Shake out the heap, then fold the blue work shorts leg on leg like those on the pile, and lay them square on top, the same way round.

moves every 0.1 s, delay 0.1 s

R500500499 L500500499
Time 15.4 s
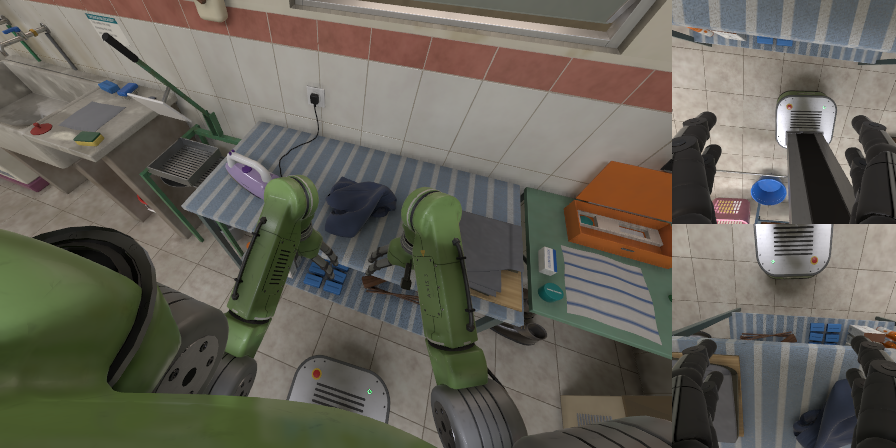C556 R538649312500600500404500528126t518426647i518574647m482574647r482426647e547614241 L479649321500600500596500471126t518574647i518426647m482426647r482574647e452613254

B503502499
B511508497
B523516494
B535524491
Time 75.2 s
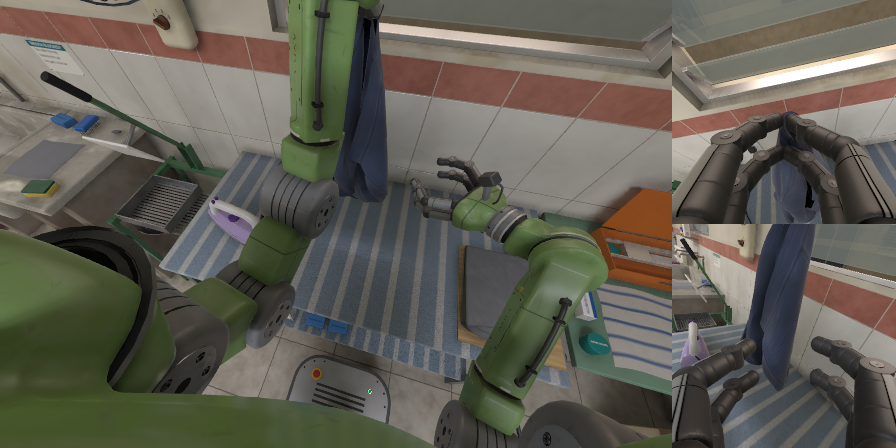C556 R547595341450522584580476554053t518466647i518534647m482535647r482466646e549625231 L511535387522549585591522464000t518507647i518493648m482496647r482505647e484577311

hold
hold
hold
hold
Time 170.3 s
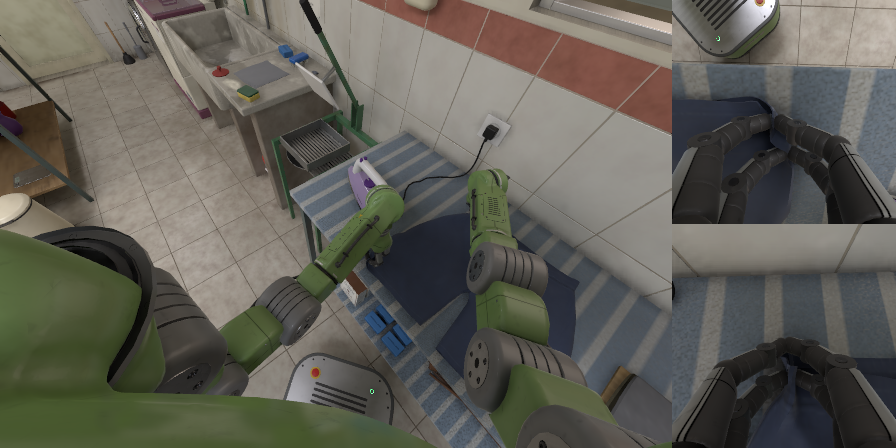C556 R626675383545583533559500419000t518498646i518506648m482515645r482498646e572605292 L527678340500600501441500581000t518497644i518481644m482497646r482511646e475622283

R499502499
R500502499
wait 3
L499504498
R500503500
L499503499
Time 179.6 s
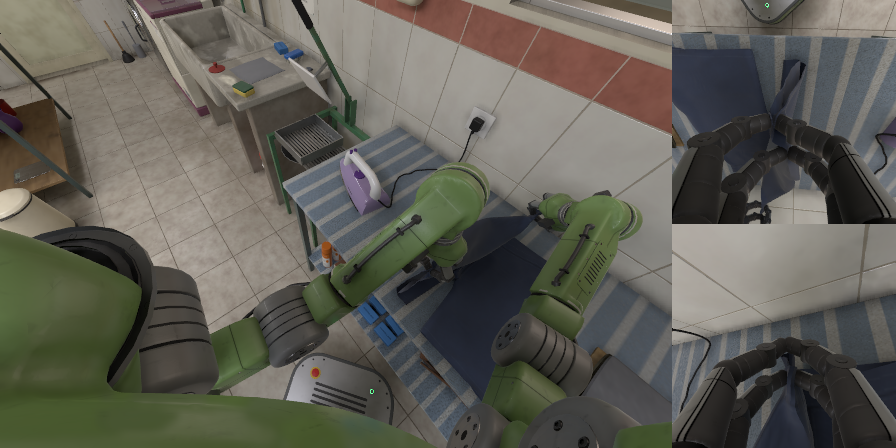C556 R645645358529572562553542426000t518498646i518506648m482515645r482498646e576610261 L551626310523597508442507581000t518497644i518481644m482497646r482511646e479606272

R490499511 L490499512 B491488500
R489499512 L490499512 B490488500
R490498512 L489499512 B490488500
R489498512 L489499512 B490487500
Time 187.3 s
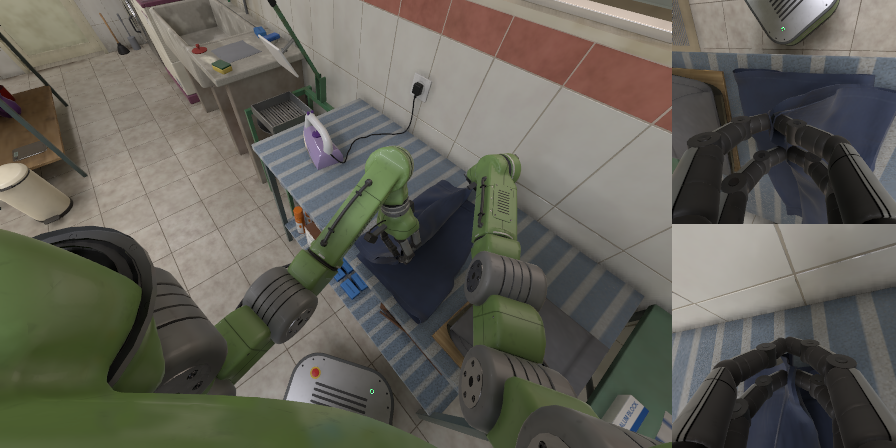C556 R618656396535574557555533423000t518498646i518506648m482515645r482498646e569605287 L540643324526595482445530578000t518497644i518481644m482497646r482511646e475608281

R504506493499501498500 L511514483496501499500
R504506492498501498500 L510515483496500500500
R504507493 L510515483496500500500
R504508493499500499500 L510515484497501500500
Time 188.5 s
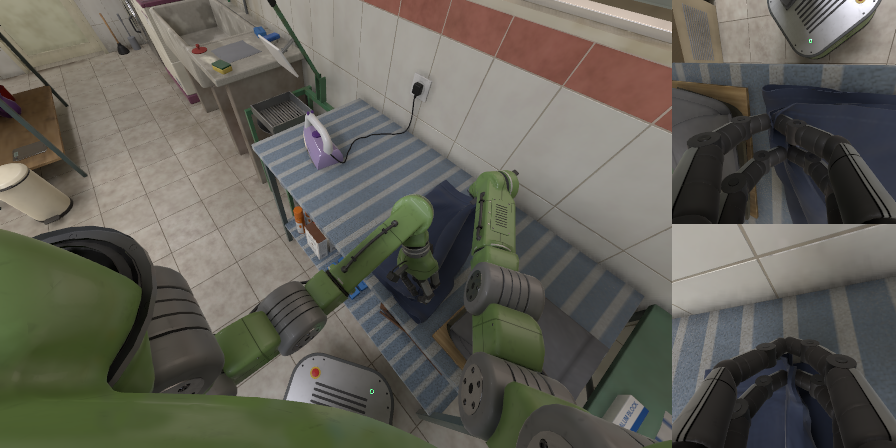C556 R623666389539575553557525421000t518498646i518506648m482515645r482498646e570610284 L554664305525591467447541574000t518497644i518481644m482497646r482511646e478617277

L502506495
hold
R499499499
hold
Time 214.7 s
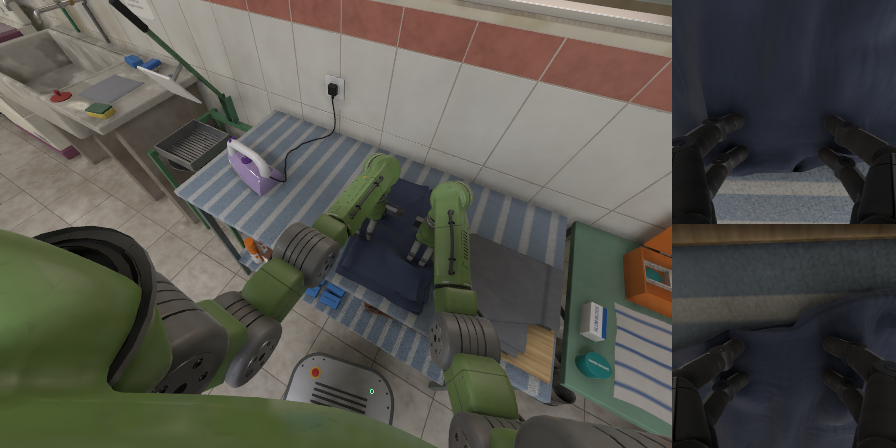C556 R566677344499600501448500414074t519455646i518545645m482546646r482456646e554624268 L528677367501600500448501415074t518546646i518455646m482456646r482543645e484605303

Rt500532493i500454486m500454486r500545486 L499502498t500468492i500544486m500545486r500456486
R500501499t500523494i500469490m500469490r500531490 L499501499t500475494i500531490m500532490r500469490
Rt500511498i500489499m500489499r500511499 Lt500488499i500511499m500511498r500489499
Rt500501502i500503506m500498503r500502503 Lt500499503i500496506m500501503r500499504
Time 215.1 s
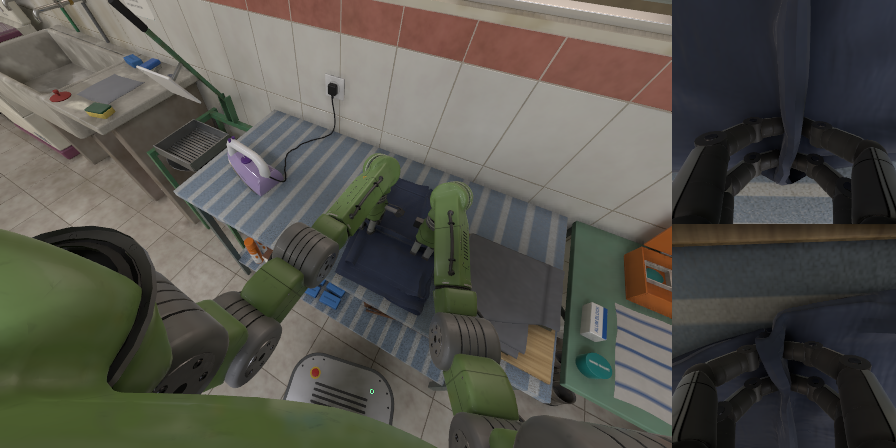C556 R566677343500600500448500414002t519486641i518503637m482509639r482491639e554624267 L527677366500600500448500415003t518514641i518495637m482491639r482509639e484605303

R499500498t500499503i500506506m500501503r500499503 L499500498t500501503i500495506m500499503r500500504
Ri500506505m500502503r500498503 Lt500502502i500495504m500499503r500501503
Rt500499502 Lt500502502i500496503m500499503r500501502
Ri500503502m500502502r500498502 Li500497502m500498503r500502502
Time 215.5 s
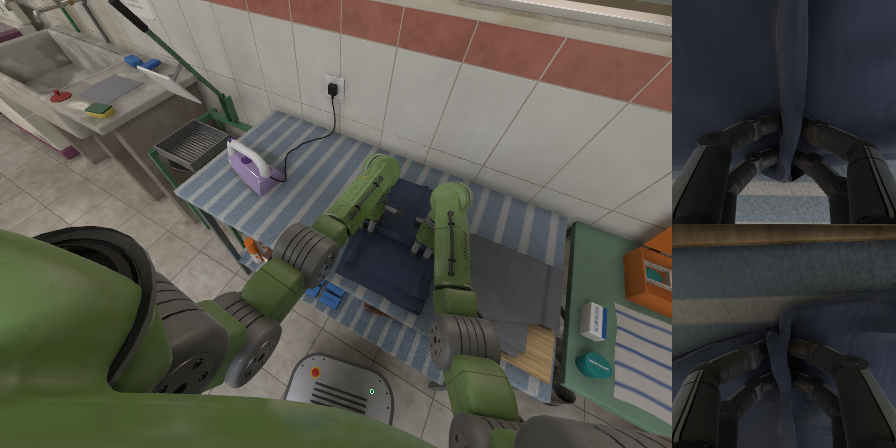C556 R566677343500600501448500414008t519485644i518509643m482510643r482489643e554624267 L528677367500600500448500415009t518515644i518490643m482490643r482510644e484605303

Rt500498502i500503502m500503502r500498502 Li500497502m500497502
Rr500497502 Lt500502501r500502501
Ri500503502 L499501499i500497501
Lt500502501i500497501m500497501r500502501
hold
R500501499 L500501499t500502501m500497501r500502501
Li500497501
Rm500502501 Lr500502501
Lt500502501m500498501
Rr500497501
Rm500502501
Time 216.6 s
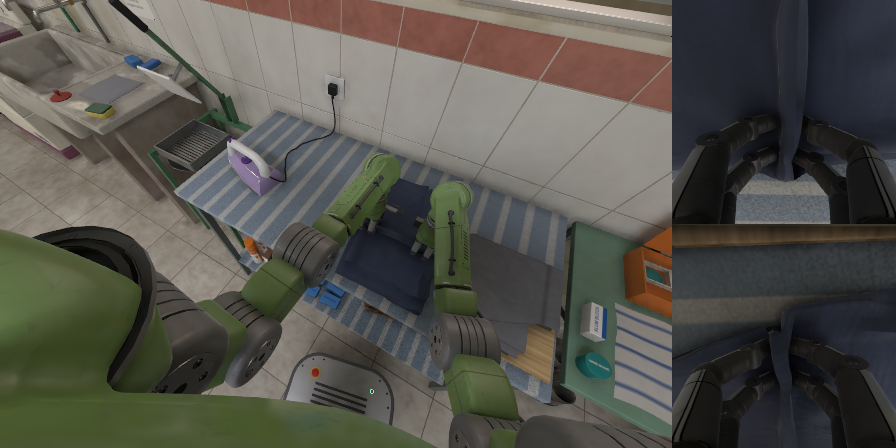C556 R566677344500600501448500414010t519484646i518511645m482512645r482488645e554624267 L528677367500600500448500415014t518516645i518486645m482487645r482513646e484605303

R499501499i500503501 L499500499
R499496499t500496501i500506501m500505501r500495501 L499496499t500504501i500496501m500496501r500505501
R500490499t500492501i500512502m500511502r500489502 L499490499t500508501i500491501m500490501r500510501
R500481500t500489501i500515501m500514501r500486501 L500481499t500510501i500488501m500487501r500513501
R499474499i500512501m500512501r500488501 L500474498t500508500i500489500m500489500r500511500e501494500
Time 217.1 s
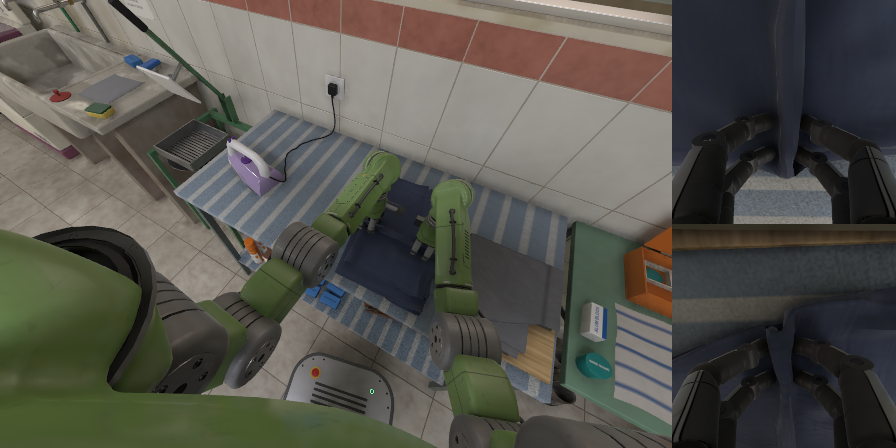C556 R566674343500600500448500414022t519479646i518518646m482518646r482482646e554623267 L527674366500600500448500415025t518522646i518481646m482481646r482519647e484604302

R499475499499504500500r500493500e500491504 L500475498499504500500i500493500m500493500e501496502
R500481498498508500500e501495505 L499481499499508501500e502496504
R500489498497513500500i500502500 L499488499498513501500e503496506
R500493498497517500500 L499492498497517501500
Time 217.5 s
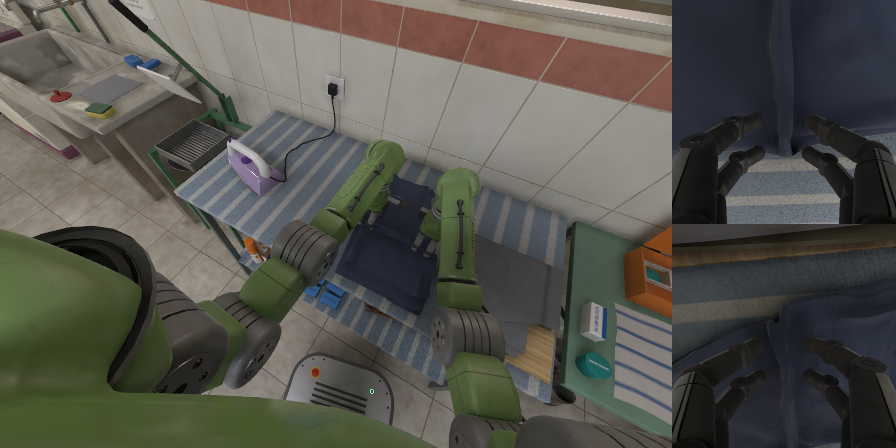C556 R566665343500600499442499419038t519473647i518527647m482527647r482473647e554620269 L528666366500600499442499419039t518528646i518472646m482473646r482527646e484603303

R500497495496519501500 L498497495496519501500
R500497493496519501500 L498498493496519501500
R500497491496519500500 L498496492496519500500
R499497491496519500500 L498496492496519500500
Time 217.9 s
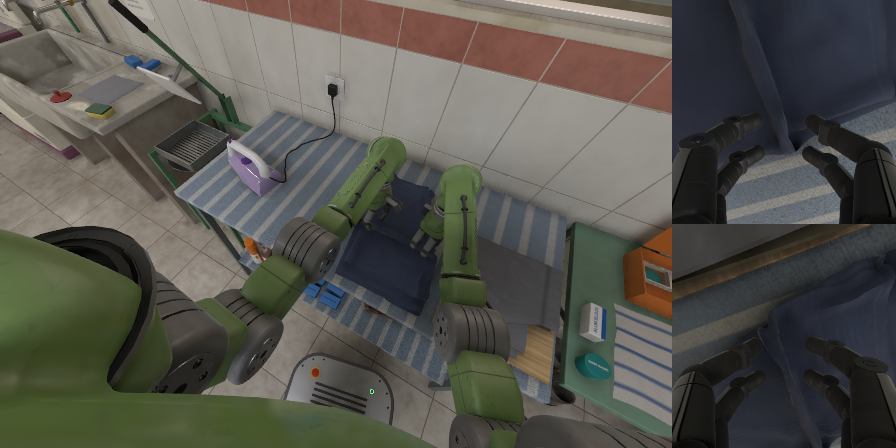C556 R566665341498600494423494437039t519473647i518528647m482528647r482473647e555617269 L527665364498600494422494437039t518528646i518472646m482472646r482527646e485602304

R499498491496519500500 L497497492496519501500
R499498491496519501500 L497498492496519501500
R499498491497519501500 L498499492496519501500
R499498492497519500500 L498499492497519500500
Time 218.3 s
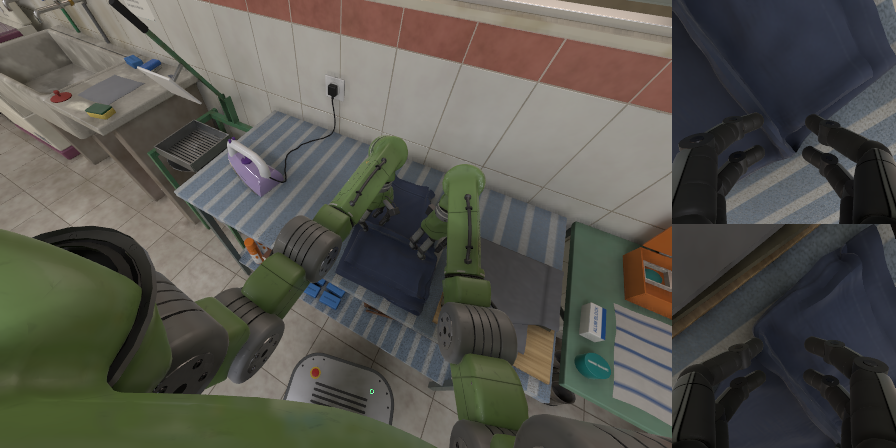C556 R565664337495599490409491460039t519473647i518528647m482528647r482473647e555614269 L526664361495599490408491461039t518528646i518472646m482472646r482527646e485601304

R498500492496519499500 L498499492496519500500
R498500492495519499500 L498500492496518499500
R497501492495519499500 L498501492495518499500
R497502492495518499500 L498502491495518498500
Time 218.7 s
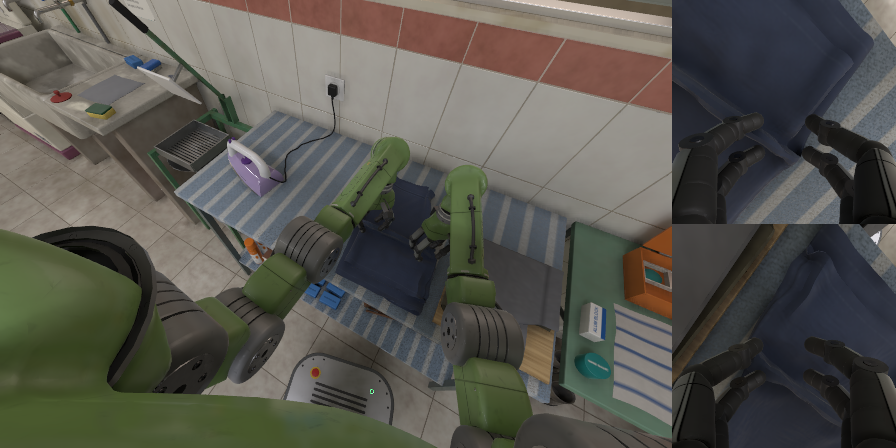C556 R565664334492599486401491487039t519473647i518528647m482528647r482473647e555611268 L525664358492599486401490487039t518528646i518472646m482472646r482527646e486602304

R497503491495518498500 L498503490495519498500
R497503491495519498500 L498504490495519498500
R497504491495519498500 L499504490494519499500
R497504493495518499500 L499504491494518499500
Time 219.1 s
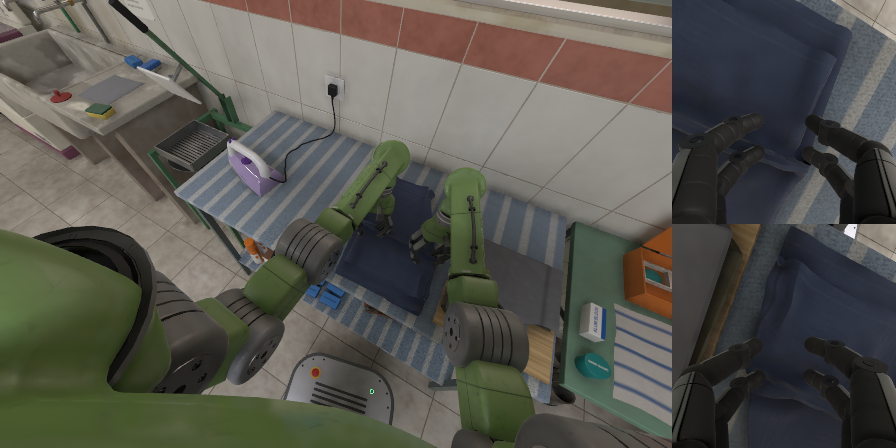C556 R564665331490598481401493515039t519473647i518528647m482528647r482473647e555608267 L525666355490598481401493514039t518528646i518472646m482472646r482527646e486603303

R497505494495518499500 L499504492495518498500
R497505494495518498500 L499505493495518498500
R497509494495517498500 L499510493495517499500
R497513494495514499500 L498514493495514499500
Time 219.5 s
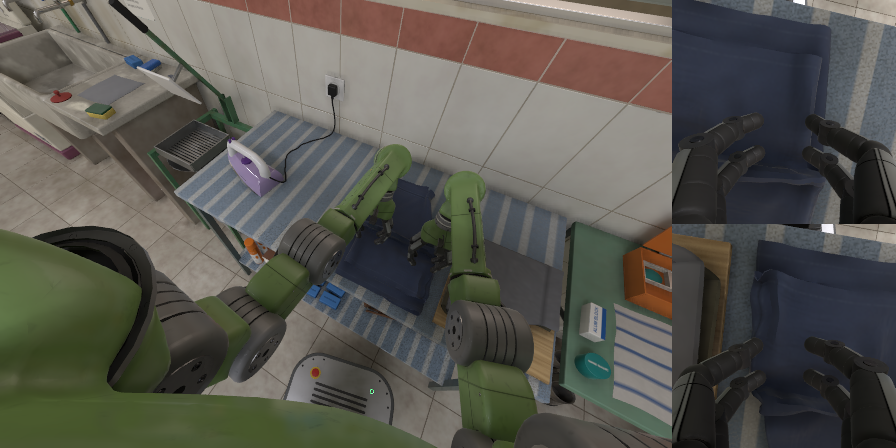C556 R563668329487596477408497540039t519473647i518528647m482528647r482473647e555606267 L525668352486596477408497540039t518528646i518472646m482472646r482527646e487603304

R498516495496510500500 L498516494496510500500
R498515496497506500500 L499513497497506500500
R499509498498503500500 L499508498
hold
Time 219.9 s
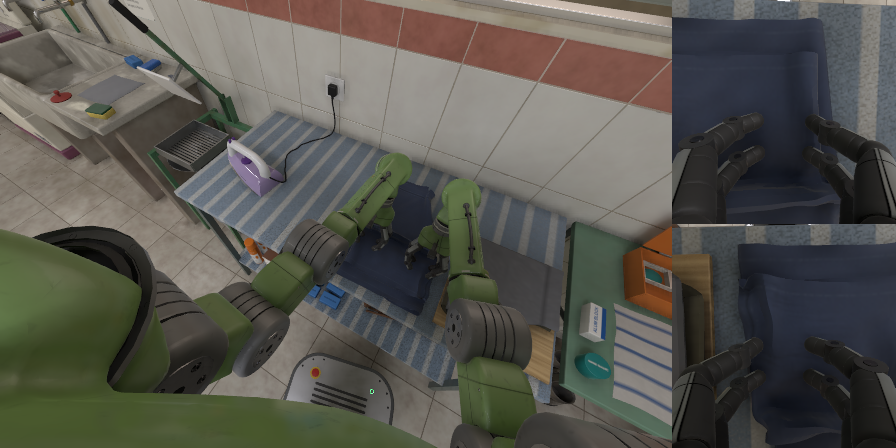C556 R562674327484595473414500552039t519473647i518528647m482528647r482473647e556607268 L524674350483595473414499552039t518528646i518472646m482472646r482527646e489606305

hold
hold
R498502500 L499503499
R497505501 L499505499
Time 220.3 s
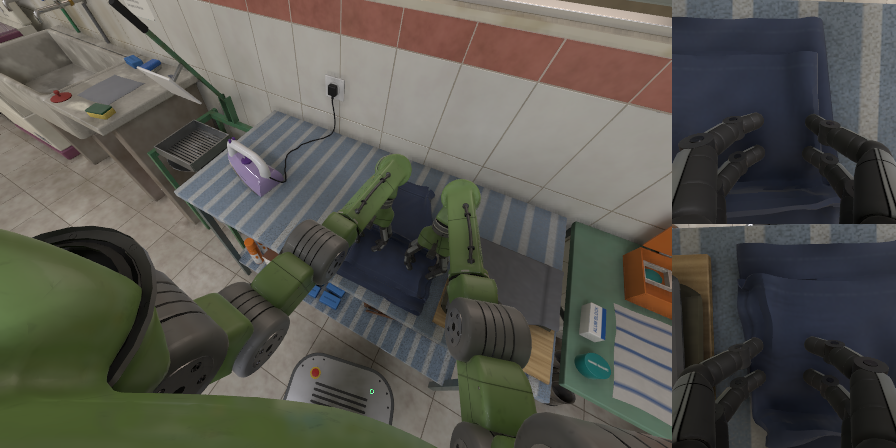C556 R562674327484595473414500552039t519473647i518528647m482528647r482473647e556607269 L524674350483595473414499551039t518528646i518472646m482472646r482527646e489606305

R497504501 L499504500
L500501500
hold
hold
Rm500502500
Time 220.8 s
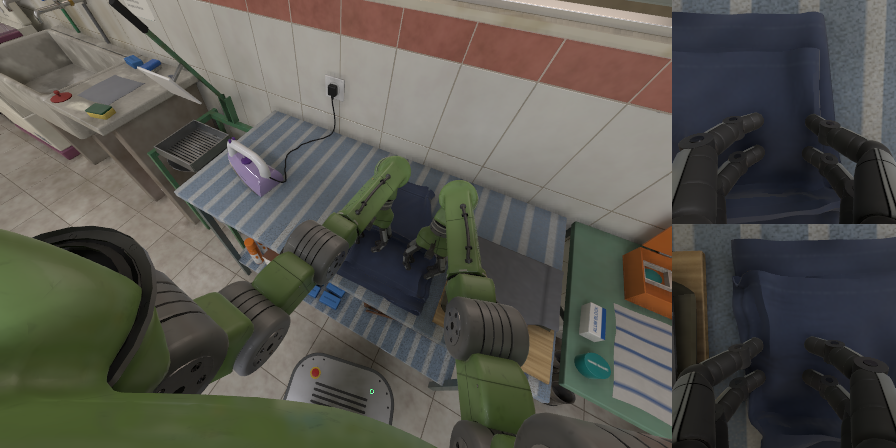C556 R561676328484595473414500552039t519473647i518528647m482527646r482472647e556608269 L524676350483595474414499551039t518528646i518472646m482472646r482527646e489607305

R499501499 Lr500501500
R499501498 L499500498
R497500495m500503501 L497501495
R495500492 L495500492
R494500489 L493499490m500499501r500501501
R493499489500500500500 L493499489
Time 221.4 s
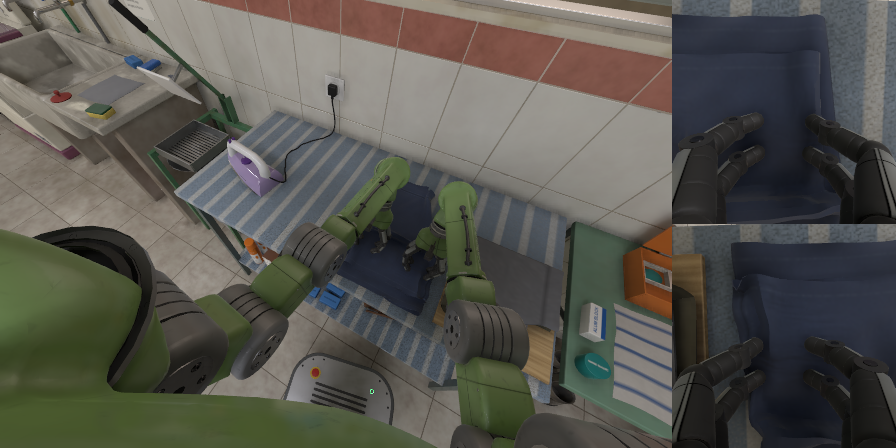C556 R560676326484595473414500552039t519473647i518528647m482527646r482472647e555608267 L523676349484595474414499551039t518528646i518472646m482473646r482528646e488607303

R493499489 L493499489
R494499489 L493499489
R494500489 L493499490
R494501489 L494499490
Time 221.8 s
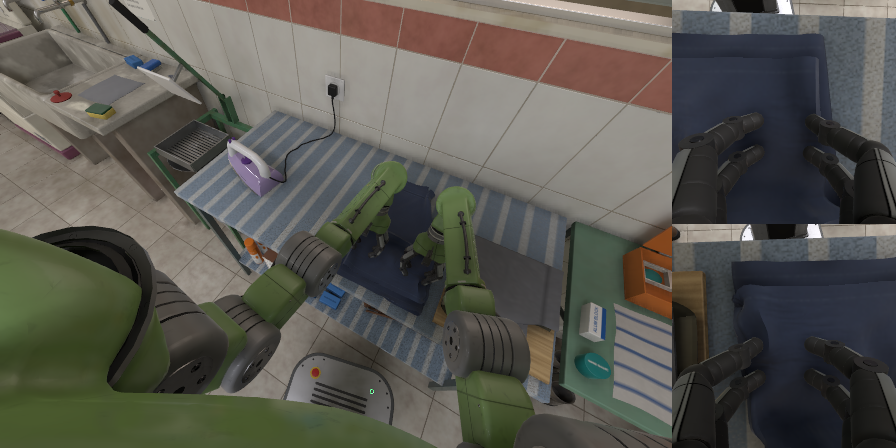C556 R558675323484595474414500552039t519473647i518528647m482529647r482472647e554608263 L521676345484595474414499551039t518528646i518472646m482472647r482528647e485609300

R493501489 L494500490
R493501489 L493502489
R493500490 L493502489r500499500
R494499490r500499500 L494501489
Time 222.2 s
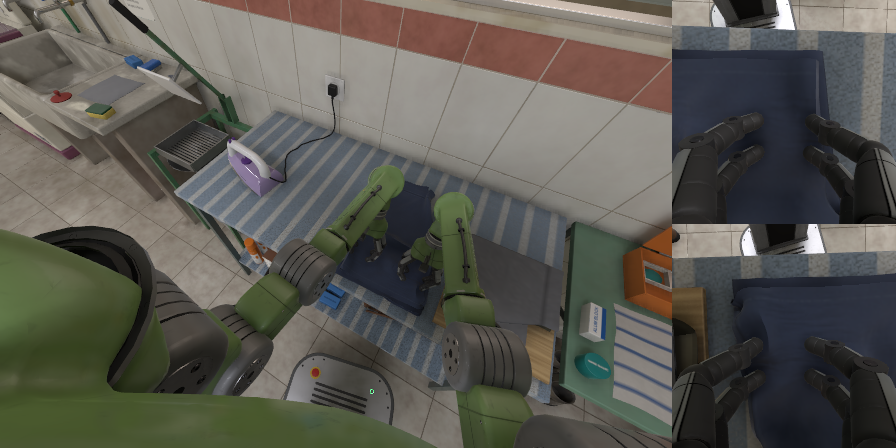C556 R556676319484595474415500552039t519473647i518528647m482529647r482473647e553609259 L518676341484595474414499551039t518528646i518472646m482472647r482528647e482610296

Rm500500499 L496501492
L498501496499501500500m500500499
Rm500499500 L499501499
Lr500500499
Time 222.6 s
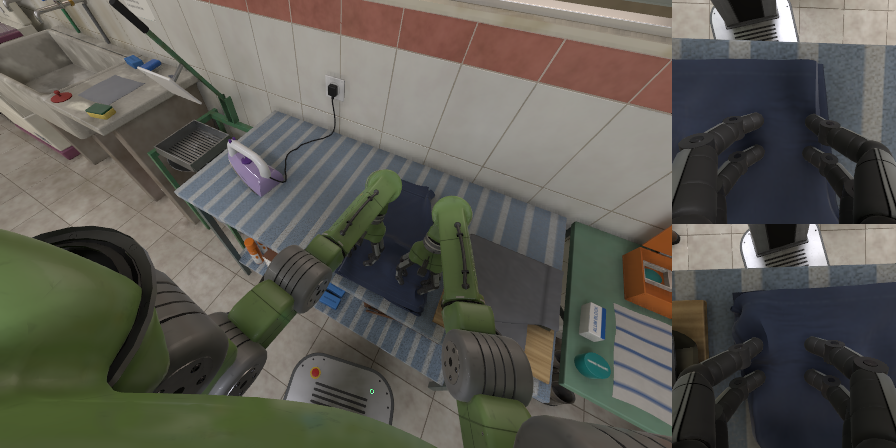C556 R554675317484595473414500552039t519473647i518528647m482529646r482472646e552609257 L517676339484595474414500552039t518528646i518472646m482472647r482528647e481611294

R500499499t500497500i500502500m500502501r500497501 L499500499t500503500i500497500m500497500r500503499
R500494499r500496500 L499495499
R500489501i500502500m500503500e500500502 L500489501r500504500
R503484506501499500500m500502500e502500506 L501484508
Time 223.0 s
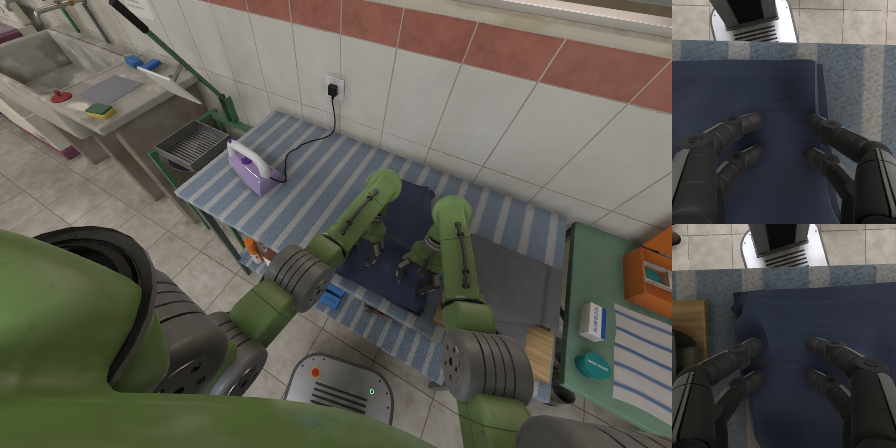C556 R554675316484595473414500552042t519471647i518529647m482529647r482471647e552608257 L517675339483595473415500552043t518530646i518471646m482471646r482529646e481610294

R506483511501498501500m500501500r500500499 L503482515500500499500r500501500
R510487516501497501500r500501500 L504485522
R512492520501496501500m500499500 L503491526501500499500
R513495522502496501500 L502495528501500499500
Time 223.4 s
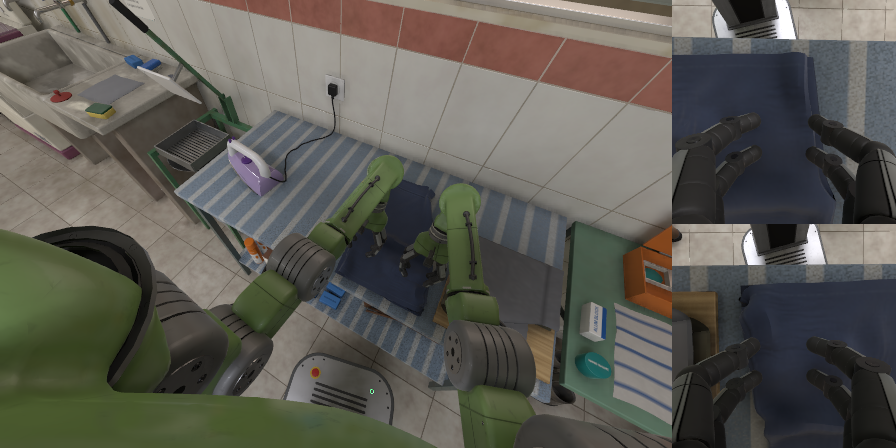C556 R557668321484595474413499550044t519470647i518530647m482531647r482469646e554606261 L518669344484595473415501552045t518531646i518469646m482469646r482531646e483605299

R513496522502497501500 L503496528
R513497521502496501500 L503497527
R513498521502496501500 L503498527501500499500
R513500522503496501500 L503501527501500498500
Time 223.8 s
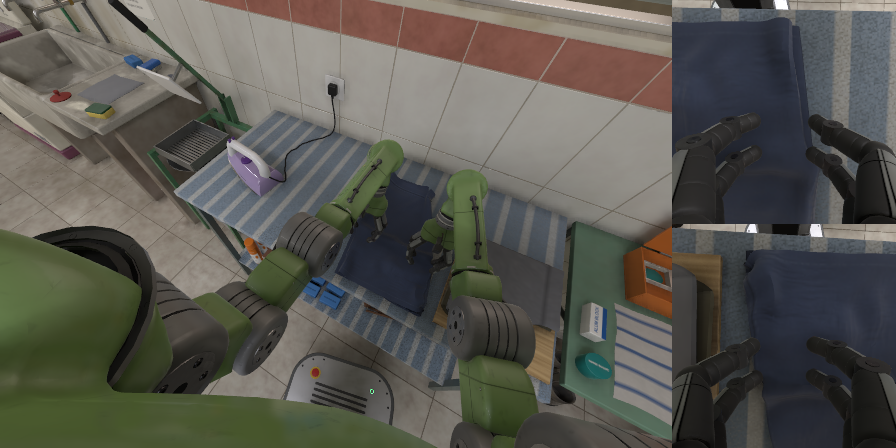C556 R562667330483595475411496545044t519470647i518530647m482530647r482469647e557605270 L520667356485595473415501552045t518531646i518469646m482469646r482531646e487602308

R513504522503496501500 L504504527501500497500
R511508521503495502500 L504508525
R510511519503495502500 L504511523501500498500
R508511515503496501500 L503512518
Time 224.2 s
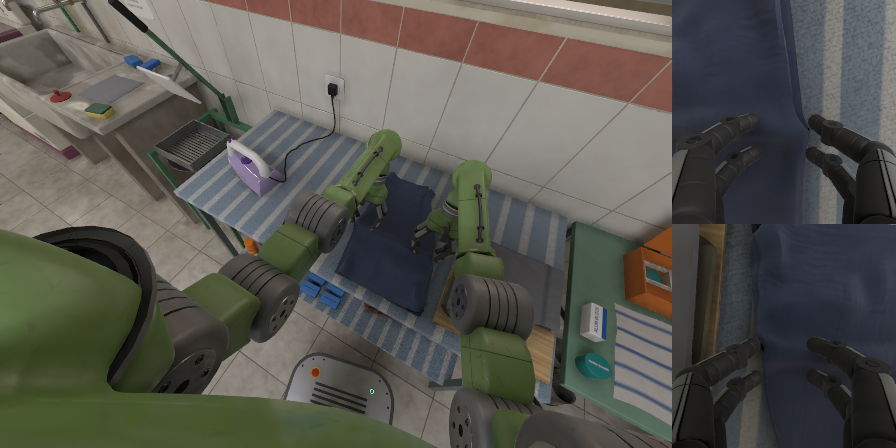C556 R568669339482596476408493539044t519470647i518530647m482530647r482469647e560605278 L522669367487596473415503552045t518531646i518469646m482469646r482531646e490598318

R505510509 L502509512
R502505503502499500500 L501505504501500499500
R500501500
L498499497
